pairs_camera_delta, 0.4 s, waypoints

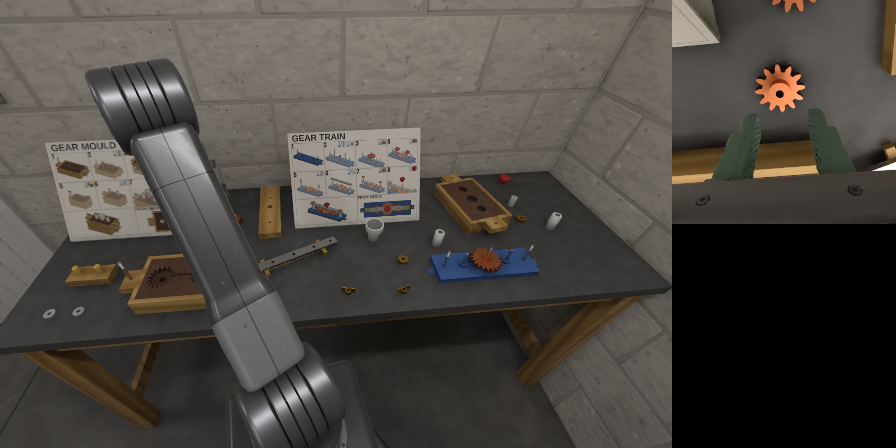R -353 -6 892, 1 73 69, 100 -7 7, 38. Base. Camera 705, 0 -73 -69

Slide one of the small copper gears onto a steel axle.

position x=-3 y=+50 z=+49 rotation rx=+0.2 ry=-0.3 rz=+0.3
